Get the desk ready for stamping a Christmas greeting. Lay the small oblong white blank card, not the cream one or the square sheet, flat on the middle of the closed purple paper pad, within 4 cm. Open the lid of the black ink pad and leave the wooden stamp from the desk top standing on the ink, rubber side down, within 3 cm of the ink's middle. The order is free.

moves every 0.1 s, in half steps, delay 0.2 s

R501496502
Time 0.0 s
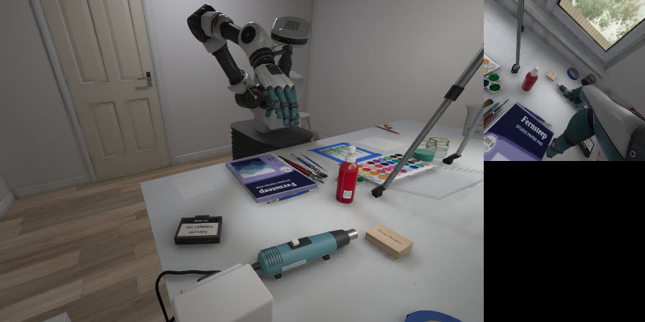C523 R523536400500600500547500411096t515488623i521606624m504606625r487607622l472604602e467466486

hold
Ri501500500r500489501l500498501
Ri502500500m501500500r500458494l502476507
R501496504m502500500r502436467l506446496
Rm502500500r503447447l507438468
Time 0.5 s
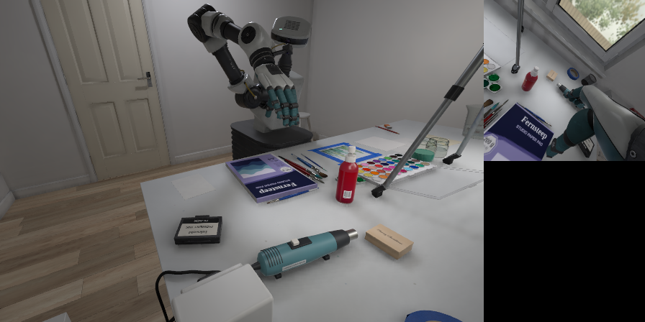C523 R523536400500600500547500411096t515488623i522605624m504606625r487601622l472603603e467466486

Ri501500500r502475452l504460454
hold
Rl500500483
Rr500500498
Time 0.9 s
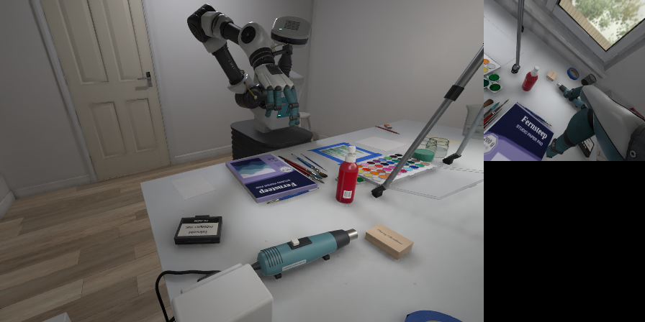C523 R523536400500600500547500411096t515488623i523605624m506606625r490540570l478538570e467466486

R501498502
Rl501500498
Re492498489
Re487494485
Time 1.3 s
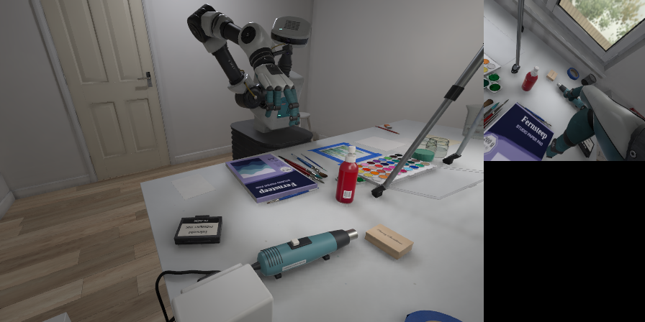C523 R523537400500600500547500411096t515488623i524605624m506606625r490540567l478538561e467466486

R502496503e482492481
Re482494478
R501500502e481492477
Re480490475
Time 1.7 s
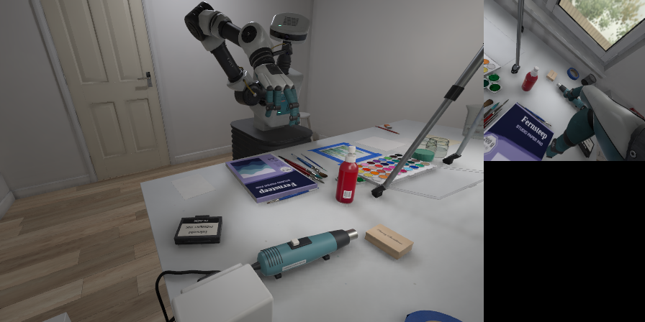C523 R523536400500600500547500411096t515488623i524605624m506606625r490540566l479539560e465465485

R501498502e477490474
Re478488472
Re479488471
Re480484472
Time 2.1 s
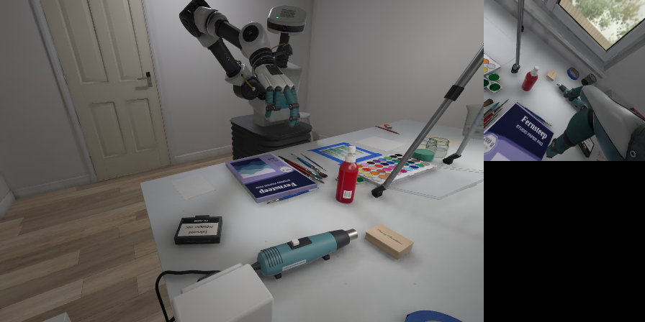C523 R523537400500600500547500411096t515488623i524605624m506606625r490540566l479539560e462462481

Re482484471
Re485482471
Re489482474
Re491482477
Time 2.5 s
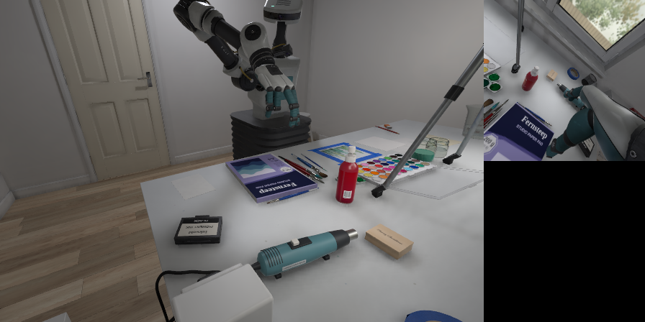C523 R523537400500600501547501411096t515488623i524605624m506606625r490540566l479539560e459458476

Re494482477
Re495480479
Re496480481
Re499480481
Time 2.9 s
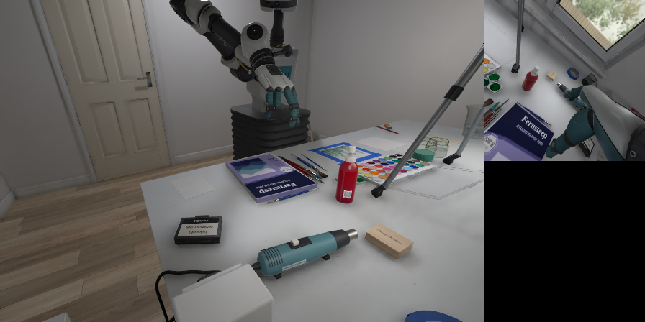C523 R523537400500600501547501412096t515488623i524605624m506606625r490540566l479539560e457453472

Re500480483
Re500480483
R502496503e503480483
Re503478483
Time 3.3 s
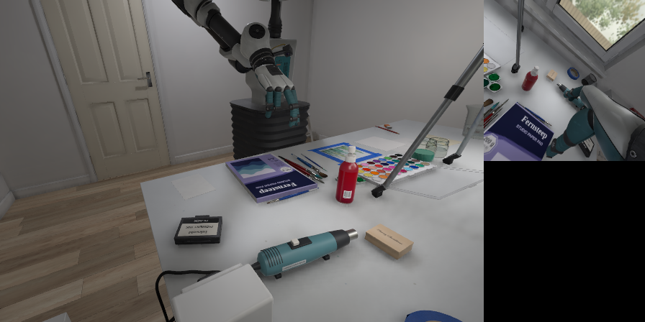C523 R523537400500600501547501411096t515488623i524605624m506606625r490540566l479539560e458448468

Re506478484
Re506480484
R500496503e505482487
Re504486488
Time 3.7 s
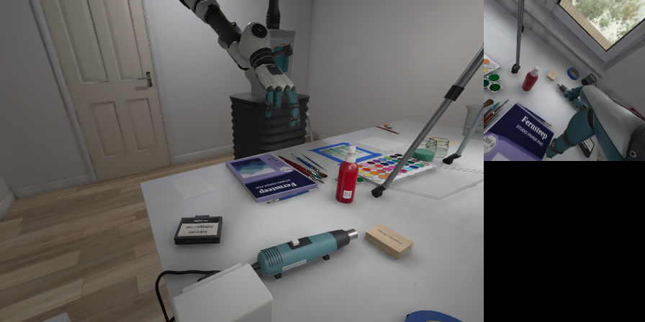C523 R523537400500600500547500411096t515488623i524605624m506606625r490540566l479539560e460443465

Re503488490
hold
Re501494494
R502496503
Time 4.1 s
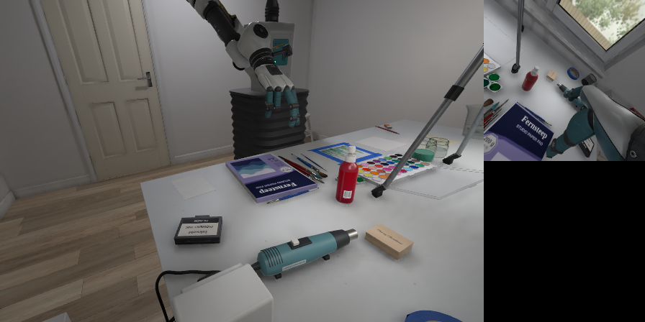C523 R523537400500600500546500411096t515488623i524605624m506606625r490540566l479539560e461439462

hold
hold
hold
hold
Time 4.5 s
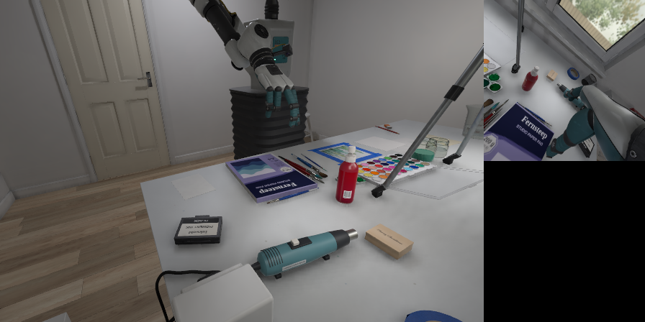C523 R523537400500600500547500412096t515488623i524605624m506606625r490540566l479539560e462438462

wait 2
R500498503
R496502501502496496500
R490508500504494492500
R483514497505492489500
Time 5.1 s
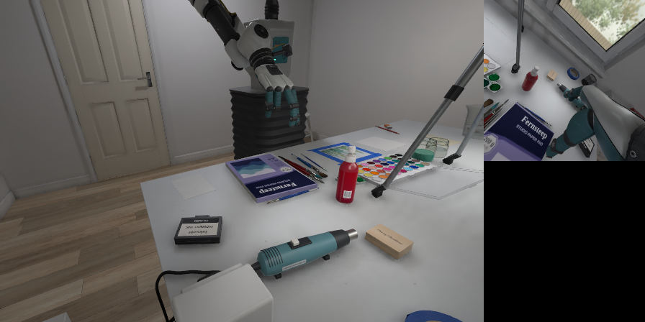C523 R523537400500600500547500412096t515488623i524605624m506606625r490540566l479539560e462438462

R479518498505490489500
R473522497505490487500
R467526499505488482500
R457532498504486478500
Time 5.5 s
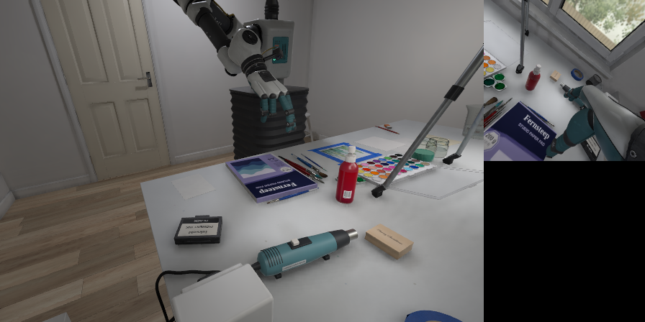C523 R520540399507600504552500415096t515488623i524605624m506606625r490540566l479539560e456443462

R450534498503486476500
R441538500499486474500
R435538504493486473500
R422542511489488474500
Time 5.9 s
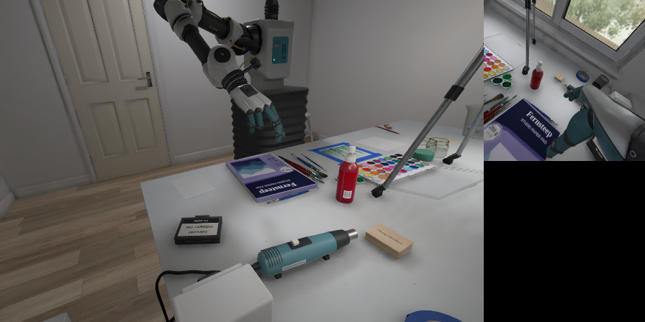C523 R511547399522597508559494420096t515488623i524605624m506606625r490540566l479539560e446454464

R411546519486490473500
R406544522480494472500e443586557
R399544530477496474500e447582564
R393544539474500477500
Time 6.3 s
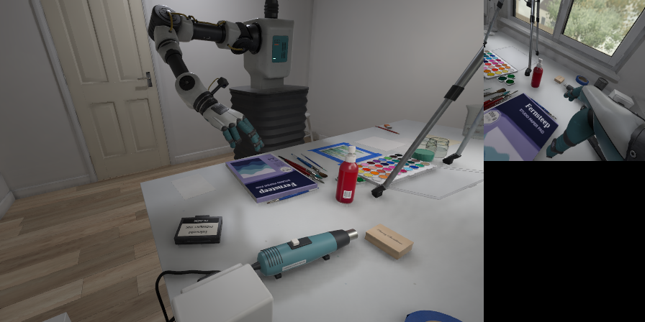C523 R496556400539592503563475426096t515488623i524605624m506606625r490540566l479539560e435469472

R390540548471502479500
R389540558470506482500e468562573
R391538567468508486500e474552572
R394532572469510490500e480546573
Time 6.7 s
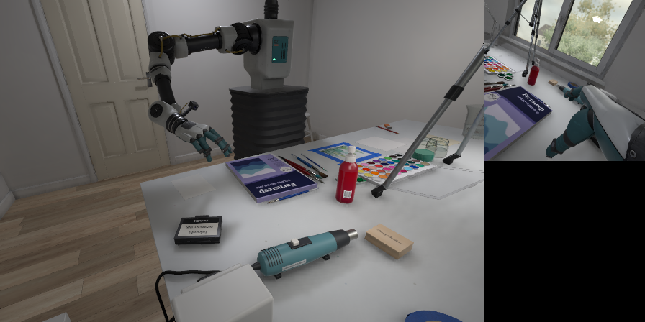C523 R475566407554583486557452433096t515488623i524605624m506606625r490540566l479539560e425485487

R400528577470512492500e482546576
R410522580472512495500e488542574
R420518578473512497500e492538572
R430514574476512500500e495534567
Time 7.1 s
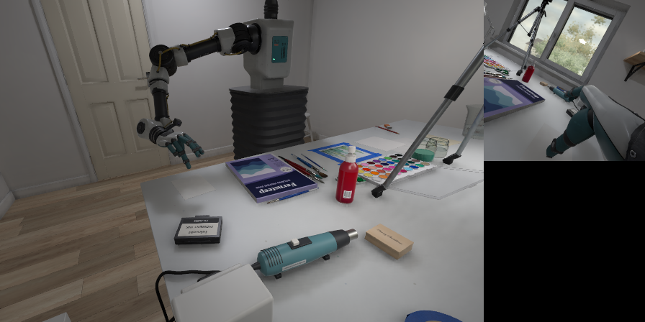C523 R454573420557574464548435441096t515488623i524605624m506606625r490540566l479539560e420495501

R442512567480510502500
R454506557482508503500
R466504546487508502500
R479500532491506501500
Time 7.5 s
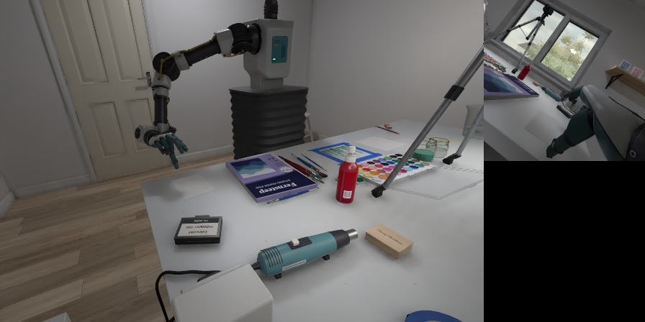C523 R439577434554567449544426449096t515488623i524605624m506606625r490540566l479539560e419501514

R490498517
R497496507
hold
hold
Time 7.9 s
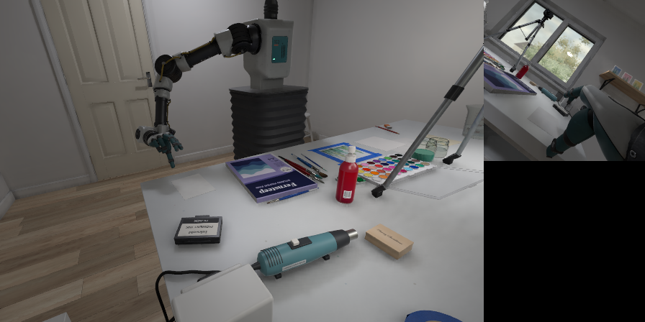C523 R434578439551564443543423452096t515488623i524605624m506606625r490540566l479539560e419503519

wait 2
R504492499
R507490500
R507490500
hold
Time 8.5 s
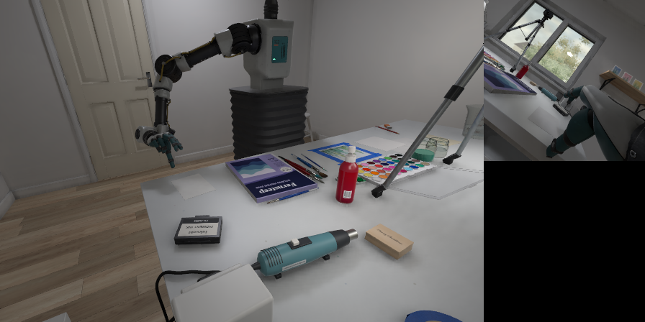C523 R434577439551564443543423452096t515488623i524605624m506606625r490540566l479539560e419503519

hold
hold
R508508494505500507500
R512524489511500512500
R516542481520500518500
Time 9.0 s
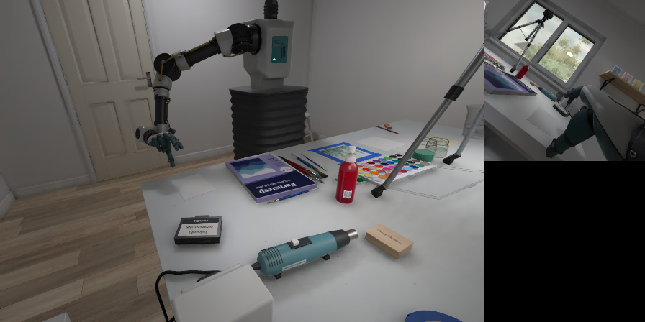C523 R435577439551564443543424452096t515488623i524605624m506606625r490540566l479539560e419502519

R518552477525502522500
R519556475526502523500
R518556477524500524500
R515548482520500518500
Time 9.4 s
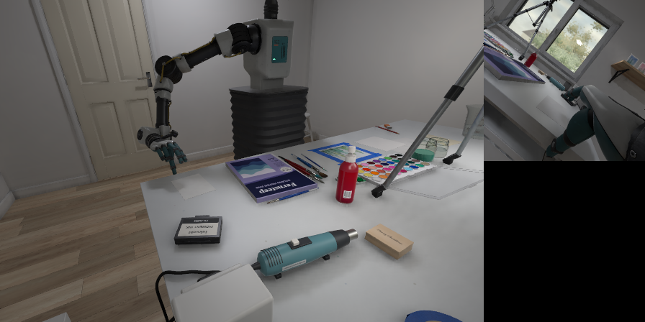C523 R437587436542577453551437442096t515488623i524605624m506606625r490540566l479539560e419504518

R510534490512500511500
R505524497
R501518502t500501500i500498501
R499508513t500505501i500496501m500497500r500501499l500501499
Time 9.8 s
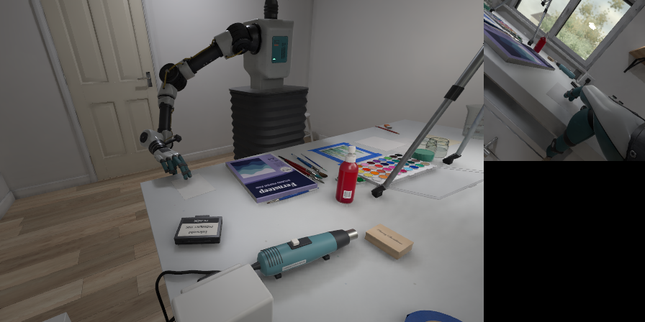C523 R439597433534586463557449435096t515488623i524605624m506606625r490540566l479539560e423512519

R493498522t500508502i500493502m500496501r500500497l501500498
R489496530l501500497
R487494531r500500497l501500497
R487494534r500500497
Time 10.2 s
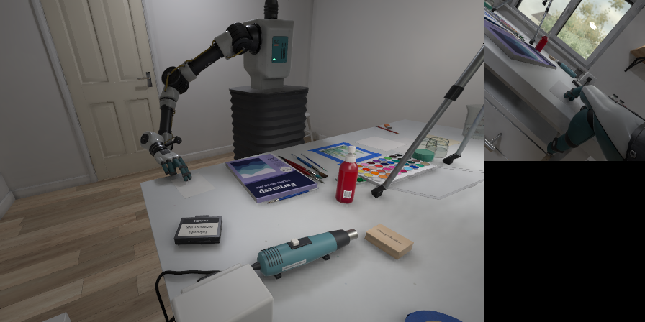C523 R438599435534586462557449436096t515493624i524604625m506606625r490540565l479539558e424516520

R487494534r500500497l500500498
R487494531t500503501i500493501m500494500r500501497l500501498
R489494530
R491494529t500503501i500494501l500501499
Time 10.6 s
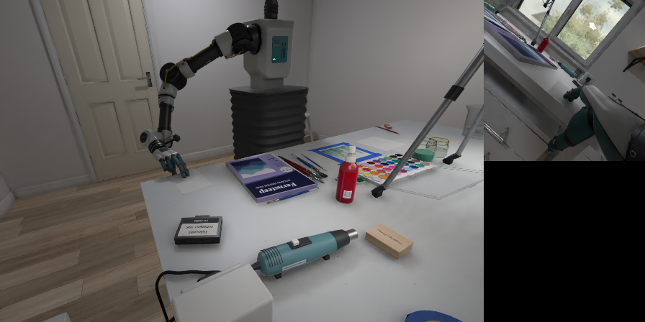C523 R435599441534586462557449435093t515496625i524602625m506604626r490540561l479539555e422511522

R491494526i500495501r500501499
R494494516
Rt500501500
Ri500496500m500498500
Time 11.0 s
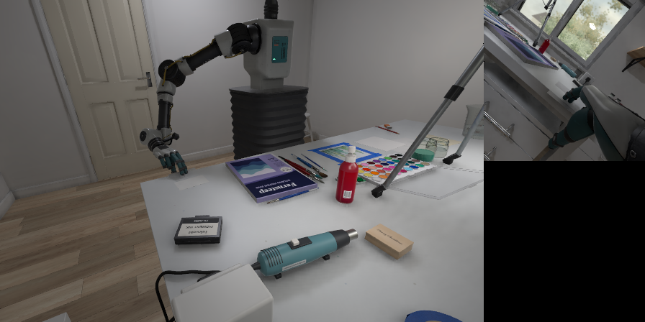C523 R433598447534586462557449435086t515499626i524598626m506600626r490541560l478540554e421508524

hold
hold
Rt500501500i500496501m500498500
Ri500495501m500497500
hold
Rt500501500
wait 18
R504490502494504499500
R507484503489508495500l500500499
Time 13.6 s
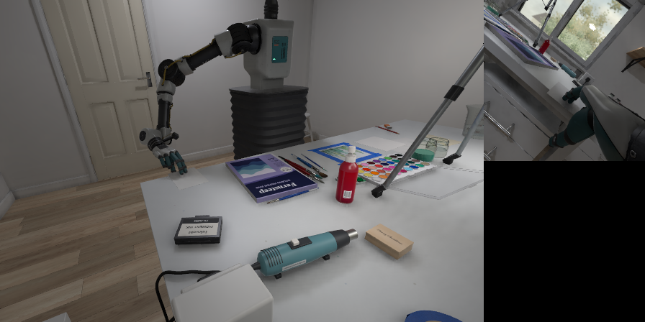C523 R433598447534586462557449436081t515502626i524597626m506598625r490541559l478540554e420508524

R508480501485510493500t500501500m500498500
R510480500484510491500t500502500i500498500r500501499
R508486501484510491500t500503500i500498500m500498500l500501499
R506492501484510491500t500502498i500494499m500490500r500499507l501499506
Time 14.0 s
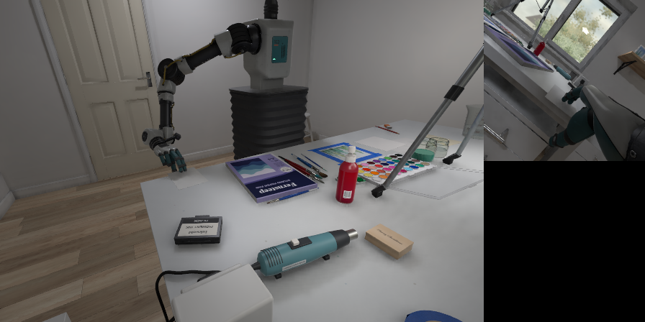C523 R433596447535582454552442437077t515502626i524593626m506596626r490541559l478540553e420507525

R506494501484510491500t500503498i500492499m500489500
R507496500484510491500t500504498i500492499m500488499
R507496500487510492500t499507500m500495500
R506496498487510492500t499505500i500495500m500495500l500500501
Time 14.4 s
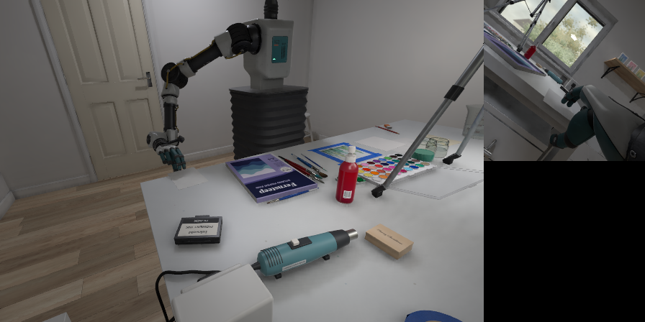C523 R434595447536574443544433440065t516506625i524585625m506586625r490540565l479539558e422511529

R506496498487510492500t500505500i500496500m500496500
R507498500485510493500t500503500i500495500m500495500
R507496500484510491500t500504500i500495500m500495500
R506498501485510493500t500504500i500495500m500495500
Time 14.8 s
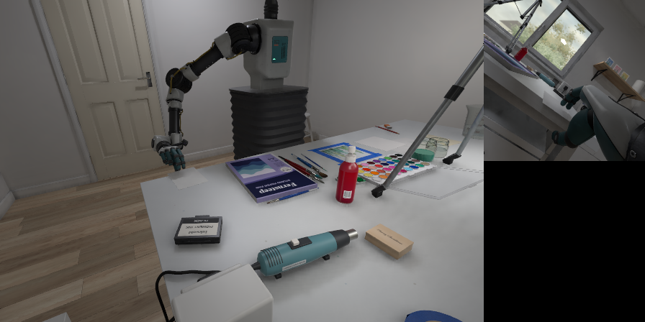C523 R435594446536566434536425444052t515512624i524579625m506580625r490541566l479539560e425517532

R507496500487510492500t500504500i500495500m500495500
R506498498487508492500t500504500i500495500m500495500
R504498499484508491500t500504500i500496500m500495500
R506498498484510491500t500510500i500495500m501495500
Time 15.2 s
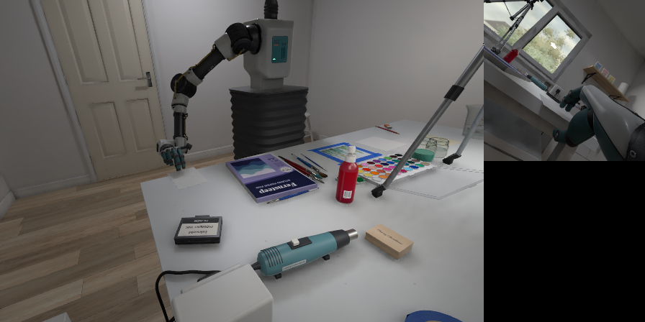C523 R436594446535557426528418450042t515516624i524573625m506574625r490541566l479539560e429523535

R507496500487510492500t500505500i500496500m501496500
R507498500487510492500t500505500i500495500m500495500
R506498498485510493500t500504500i500496500m500496500
R506498498485510493500t500505500i500495500m500495500
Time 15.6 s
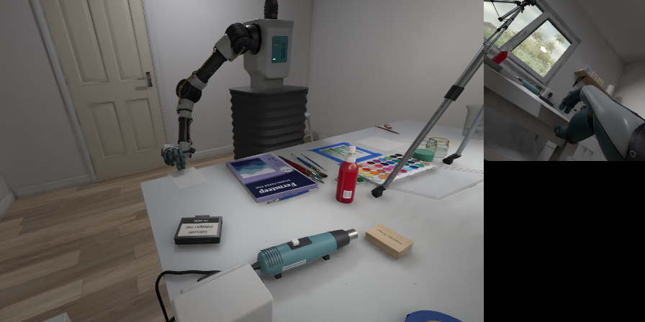C523 R436594445533547418520412457029t515524625i524568625m507568625r490541566l479539560e434529536

R506496498485508493500t500505500i500496500m500496500
R507498500487508492500t500505500
Rt500504499
Rt500508498i499496499m500496499r500500498l500500498
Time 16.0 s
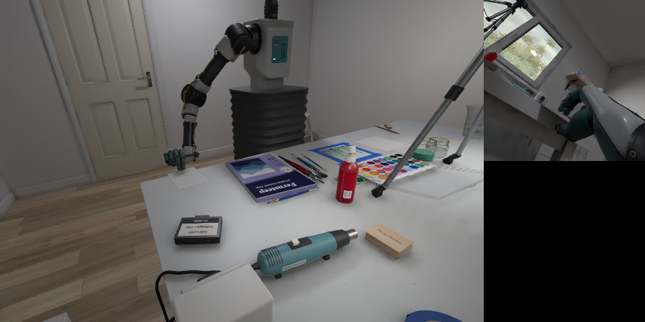C523 R437594445530537412513407465019t515529625i524563625m506563625r490541566l479539560e439535536

Rt500502500i500499500m500499500r500499500l500500499
Rt500505499i500498499m500497499r500500498l500500499
Rt500501501i501497501m500496501r500500501l500500501
Rt500502501
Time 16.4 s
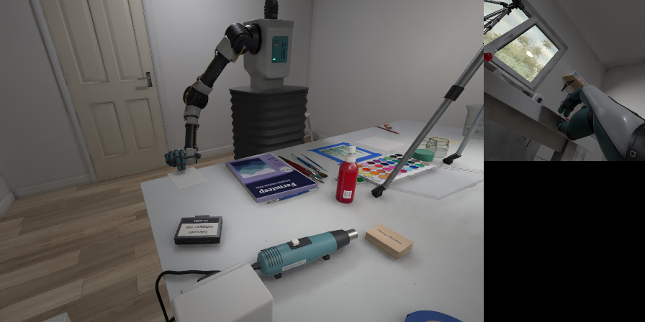C523 R437594445529534411510406467011t515534624i523560625m506560625r490540565l479539559e442537535

Rt500502501i500497501m500496501
Rt500504501i500494500m500494500
Rt500505500i500494500
Rt500506499i500494499m500496499
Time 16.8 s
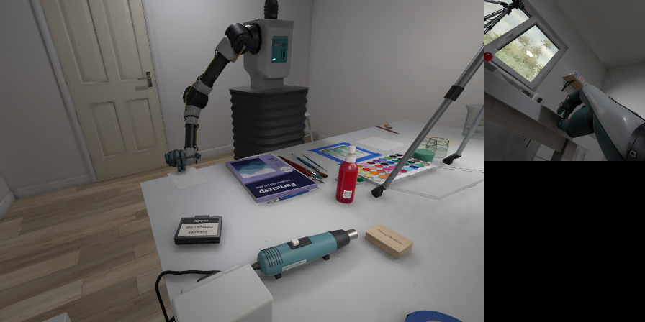C523 R437594445529534411510406467005t515537625i524557626m506556626r490540566l478539559e442537535

Rt500504498i499498498
Rt500508497i498497498m499496497r500500498l501500498
Rt501512495i498495497m499494496r500500497
Ri499496499l501500497
